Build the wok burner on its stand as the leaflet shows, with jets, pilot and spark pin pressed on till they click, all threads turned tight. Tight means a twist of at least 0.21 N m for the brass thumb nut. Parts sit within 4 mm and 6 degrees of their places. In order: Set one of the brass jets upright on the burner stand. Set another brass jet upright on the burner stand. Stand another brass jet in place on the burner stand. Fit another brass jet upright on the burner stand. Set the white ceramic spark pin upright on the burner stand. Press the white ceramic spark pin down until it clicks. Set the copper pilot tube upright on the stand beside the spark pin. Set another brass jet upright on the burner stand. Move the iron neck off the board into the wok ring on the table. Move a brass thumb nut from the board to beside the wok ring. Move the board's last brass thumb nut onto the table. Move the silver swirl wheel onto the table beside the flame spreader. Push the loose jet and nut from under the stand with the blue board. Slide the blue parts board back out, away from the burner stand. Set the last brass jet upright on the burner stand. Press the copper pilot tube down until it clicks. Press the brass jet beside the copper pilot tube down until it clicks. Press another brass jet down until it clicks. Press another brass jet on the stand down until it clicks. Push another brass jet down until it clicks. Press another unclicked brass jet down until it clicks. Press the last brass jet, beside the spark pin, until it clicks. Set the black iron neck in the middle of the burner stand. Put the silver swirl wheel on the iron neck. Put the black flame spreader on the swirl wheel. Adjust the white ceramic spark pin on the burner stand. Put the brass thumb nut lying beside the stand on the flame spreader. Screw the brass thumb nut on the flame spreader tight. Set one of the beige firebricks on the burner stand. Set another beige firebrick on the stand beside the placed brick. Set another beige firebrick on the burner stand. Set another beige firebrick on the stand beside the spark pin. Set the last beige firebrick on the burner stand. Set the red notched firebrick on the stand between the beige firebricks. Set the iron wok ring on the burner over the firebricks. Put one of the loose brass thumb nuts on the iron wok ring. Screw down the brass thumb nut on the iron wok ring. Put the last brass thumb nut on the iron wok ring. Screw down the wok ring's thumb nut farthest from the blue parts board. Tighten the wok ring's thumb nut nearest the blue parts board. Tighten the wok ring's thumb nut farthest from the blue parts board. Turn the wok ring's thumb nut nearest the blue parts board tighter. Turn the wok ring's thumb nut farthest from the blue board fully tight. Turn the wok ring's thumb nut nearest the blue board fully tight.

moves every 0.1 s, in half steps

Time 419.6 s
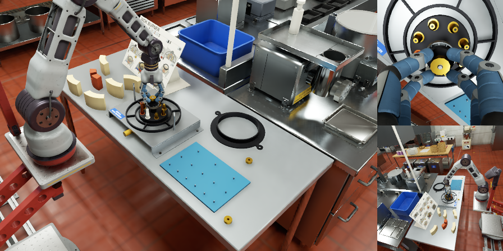C540 R468715553500600500599500513018t519484647i518517647m482517647r482483647e421582510

R502500500500386500500
R500500500500386500500
R500500500500386500500
R500500500500386500500
R500500500500386500500
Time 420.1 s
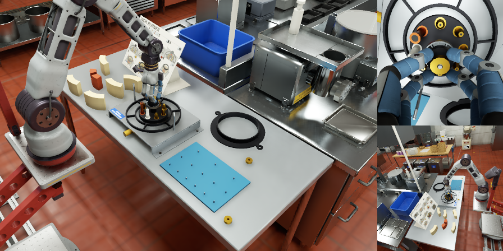C540 R468715552500600500528500596018t519484647i518517647m482517647r482483647e421582510

R500500500500386502500
R500500500500384502500
R500500500502384500500
R500500500502386500500
R500500500500386500500
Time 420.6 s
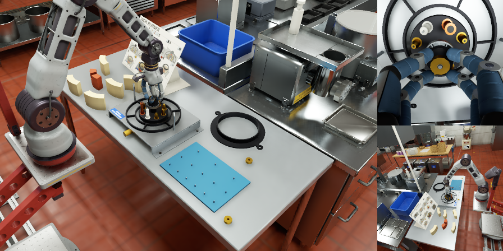C540 R468715553500600500430500571018t519484647i518517647m482517647r482483647e421582510

R500500500500386500500
R500500500500386500500
R500500500500394500500
R500500500500432500500
R500500500502474500500
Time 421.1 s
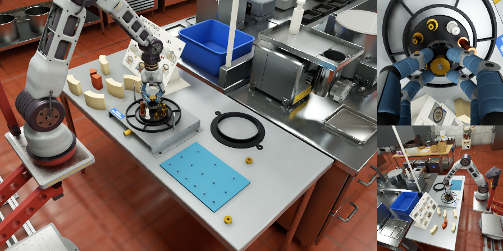C540 R468715552500600500401500488018t519484647i518517647m482517647r482483647e421583510

R500500500
hold
Rt500502500i500498500m500498500r500502500
Rt500505500i500495500m500495500r500505500
Ri500495500m500495500r500505500
Rt500504500i500495500m500495500r500505500
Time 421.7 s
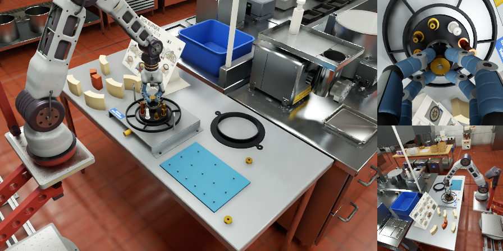C540 R468715552500600500401500486010t519488647i518514647m482514647r482486647e421582510

Rt500503499i500495498m500495498r500505498
Rt500507497i500490496m500490496r500510496
Rt500510495i500485493m500485493r500515493
Rt500510495i500485493m500485493r500515493
R500498500500508500500m500487494
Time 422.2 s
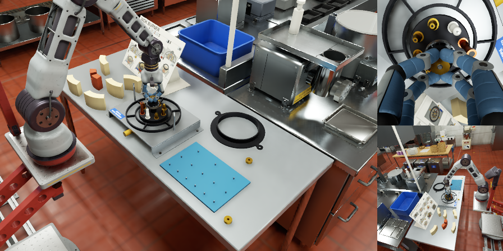C540 R467715553500600500401500486000t519493644i518507644m482507645r482493644e421582510

R500498500498546500500t499507497i500488495r500511495
R500498500498588500500
R502498500500610500500
R502500500500614500500
R500500500500616500500i500490495m500489495r500510496
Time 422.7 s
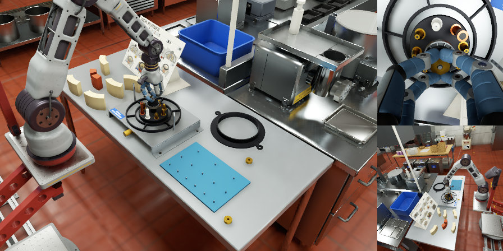C540 R468715553500600500418500557000t519493645i518506645m482507645r482494644e421583510

R500498500500616500500t500506498m500490496
R500498500498614500500i500491496m500491496r500508497
R500500500498614500500t499505498i500492497
R500500500500614500500t499504499i500494498m500493498r500506498
R500500500500616500500t499502500i500496499m500495499r500504499
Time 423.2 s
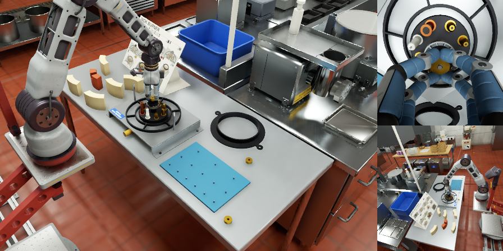C540 R468715553500600500509500600000t519493645i518507645m482507645r482493645e421583510

R500500500500616500500t499501499i500498499m500497499r500502499
R500500500500614500500t499500499i500498499m500498499r500502499
R500500500500614500500i500499500m500499500r500501500
R500500500498614500500t499500500m500499500r500501500
R500500500498616500500i500501500
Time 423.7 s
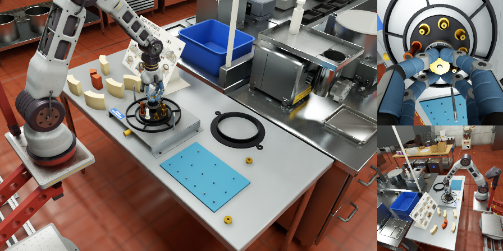C540 R468715553500600500591500541000t519492645i518507646m482508646r482492646e421583510

R500502500500616500500t500500501m500499500r500501500
R500502500500614500500t500501500
R500500500500614500500t500500501m500500499r500499500
R500500500500614500500
R500502500500616500500t500499500
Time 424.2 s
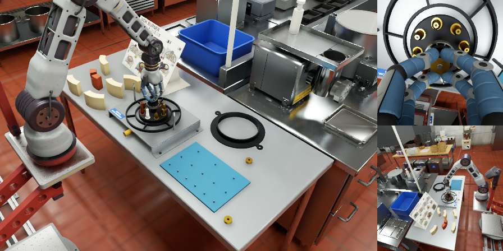C540 R468715552500600500581500441000t519492646i518508645m482508646r482492646e421583510

R500502500500616500500
R500500500498614500500m500500501
R500500500498614500500
R500500500500614500500t500501500i500499500m500499500r500501500
R500500500500614498500
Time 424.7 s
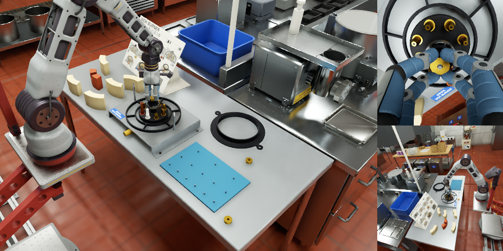C540 R468715552500600500488500401001t519491646i518508645m482509646r482492645e421583510

R500502500498608500500
R500500500498568500500i500500501r500500501
R500500500500526500500
hold
Rt499500500
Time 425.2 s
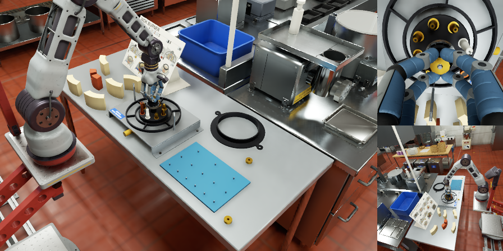C540 R468715552500600500441500420001t519491646i518508646m482509646r482492646e421582510

Ri500501500m500499500r500499500
Rt500498500i500503500m500502500r500497500
Rt500495500i500506500m500505500r500494500
Rt500493500i500508500m500508500r500491500
Rt500494500i500508501m500507501r500492501
Ri500506501r500494501
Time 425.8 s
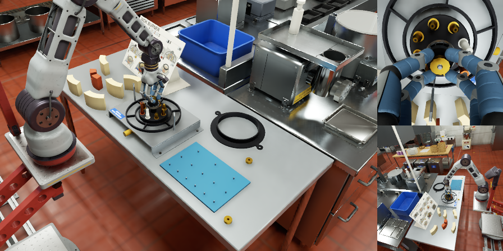C540 R468715552500600500441500420016t519484646i518516646m482516646r482484646e421583510

Ri500503500r500498500
Ri500501500
R500500500500492500500
R500500500500454500500
R500500500500412500500
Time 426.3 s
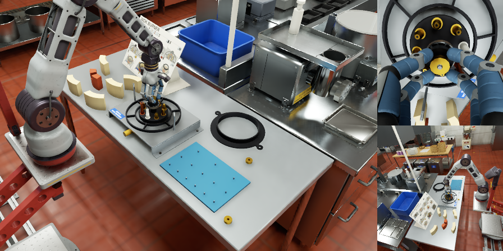C540 R468715552500600500460500408019t519483646i518518647m482517647r482483646e421583510

R500500500500390500500
R500500500500386500500
R500500500502386500500
R500500500502386500500
R500500500500386500500
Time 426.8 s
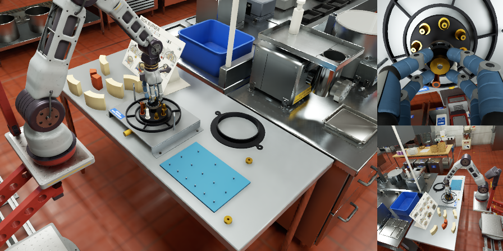C540 R468715552500600500560500420019t519483646i518518647m482517647r482483646e421582510

R500500500500384500500
R500500500500384500500
R500500500500386500500
R500500500500386500500
R500500500500386500500
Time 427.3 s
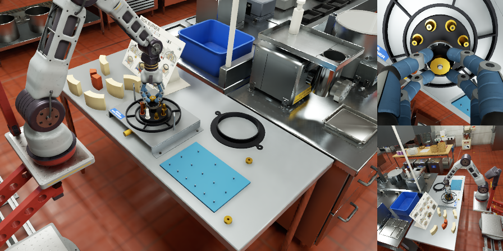C540 R468715552500600500599500513019t519483646i518518647m482517647r482483646e421583510

R500500500500386500500
R500500500500386502500
R500500500500386502500
R500500500502386500500
R500500500502386500500
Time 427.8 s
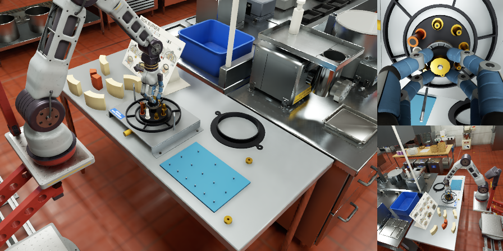C540 R467715552500600500538500592019t519483646i518518647m482517647r482483646e421583510

R500500500500384500500
R502500500500384500500
R500500500500386500500
R500500500500386500500
R500500500500386500500
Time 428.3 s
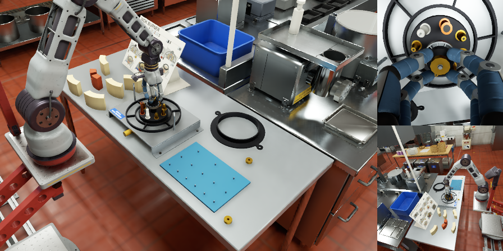C540 R468715552500600500438500578019t519483646i518518647m482517647r482483646e421583510

R500500500500386500500
R500500500500386500500
R500500500502386500500
R500500500502392500500
R500500500500432500500
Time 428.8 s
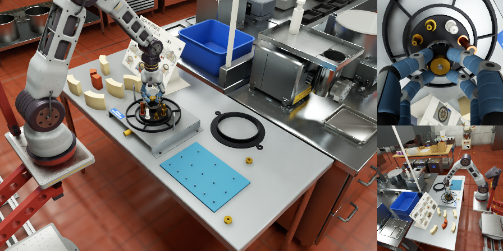C540 R468715552500600500400500491019t519483646i518518647m482517647r482483646e421583510

hold
R500500500500496500500
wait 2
Rt500501500i500498500m500498500r500501500
Rt500505500i500495500m500494500r500504500
Ri500495500
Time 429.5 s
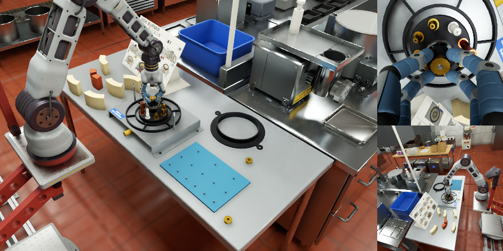C540 R468715552500600500401500486016t519485646i518516647m482515647r482484646e421583510

Rt500505500i500495500m500495500r500504500
Ri500496500r500504500
Rt500503499i500495498m500494498r500505499
Rt500507497i500489495m500488495r500511496
Rt500508497i500488495m500488495r500511496
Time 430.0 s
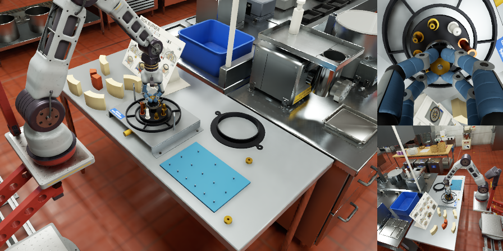C540 R468715552500600500401500486000t519492645i518508645m482508646r482491645e421583510

R500500500500508500500i500491496
R500500500500546500500t500504498i500493497m500492496r500506497
R500500500500588500500t499503499i500495498m500494497r500504498
R502500500500610500500t499502499i500497499m500496498r500502499
R502500500498614500500t499501500m500497499
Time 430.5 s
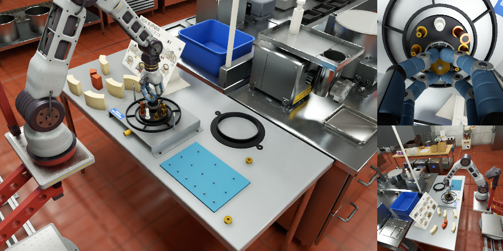C540 R468715552500600500413500548000t519493645i518507645m482508646r482492645e421583510

R500500500498616500500
R500500500500616500500
R500500500500614500500i500497499
R500500500500614500500t500501500i500498500m500497499r500501500
R500500500500614500500i500499500m500498499r500500501
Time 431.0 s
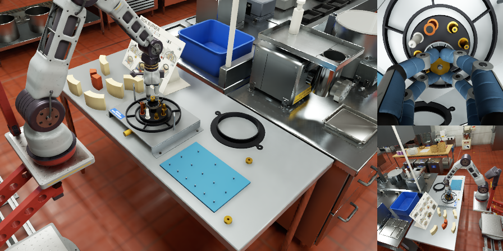C540 R468715553500600500499500600000t519492646i518507645m482508646r482492645e421583510

R500500500500614500500t499500500m500499499r500499500
R500500498498614500500i500499500m500499500
R500500498498616500500i500500501
R500500500500616500500m500499500r500499501
R500500500500614500500t500499500
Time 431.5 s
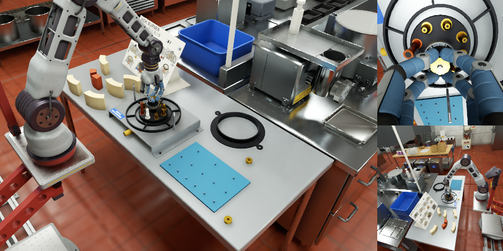C540 R468715553500600500587500550000t518492646i518508646m482509646r482491646e421583510

R500502500500614500500
R500502500500614500500
R500500498500614500500i500501500
R500502500498614500500
R500502500498614500500
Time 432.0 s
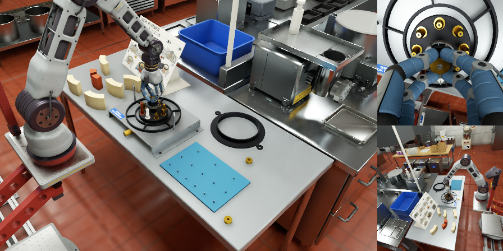C540 R468715552500600500586500450001t518491646i518508646m482509646r482491646e421583510

R500500500500616500500
R500500500500616500500
R500502500498614500500
R500502500498614500500
R500500500500614500500
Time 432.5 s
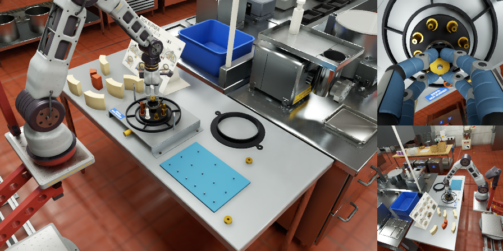C540 R468715552500600500499500400001t518491646i518508646m482509646r482491646e421583511

R500500500500614500500
R500502500498608500500
R500502500498568500500
R500500500500526498500
hold
